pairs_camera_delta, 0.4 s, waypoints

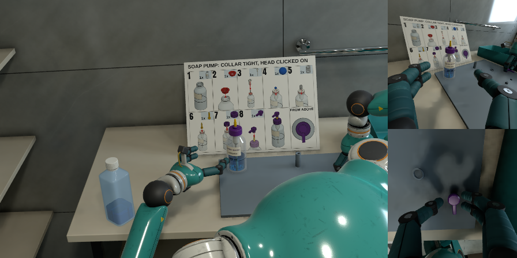R 453 139 1624, 8 88 48, 100 -6 -5, 33, tips 0 -26 145, 12 25 147, -12 24 147. L 41 77 1574, 55 -35 76, 84 20 -51, 83, tips 0 51 145, 12 -50 147, -12 -50 147. Base. Camera 1768, -7 -88 -48

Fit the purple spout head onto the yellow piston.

R: position x=+0 y=+4 z=+3 rotation rx=+0.1 ry=+0.1 rz=+0.0 grip=+1 thumb thumb_x=+0 thumb_y=+0 thumb_z=+0 index index_x=+0 index_y=+0 index_z=+0 middle middle_x=+0 middle_y=+0 middle_z=+0 | L: position x=+0 y=+0 z=+0 grip=+1 thumb thumb_x=+0 thumb_y=+1 thumb_z=+0 index index_x=+0 index_y=+0 index_z=+0 middle middle_x=+0 middle_y=+0 middle_z=+0 | base forward=+0 left=+0 turn_left=+0.0
